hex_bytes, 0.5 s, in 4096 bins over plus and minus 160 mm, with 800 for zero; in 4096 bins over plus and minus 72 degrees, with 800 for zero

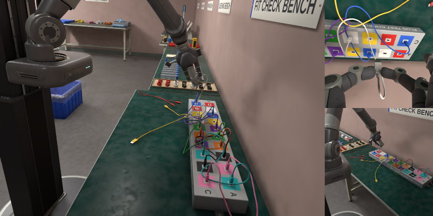R 180 331 1095, 43 90 6, 1 -8 100, 9, tips 0 -18 159, 30 100 173, 0 13 160, -30 100 174. Base. Camera 1280, 2 39 92, 100 -6 0

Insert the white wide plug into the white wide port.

6A696FD8E7F1734816FFF8008247E48007F580E8007E67E68007E180F800800800
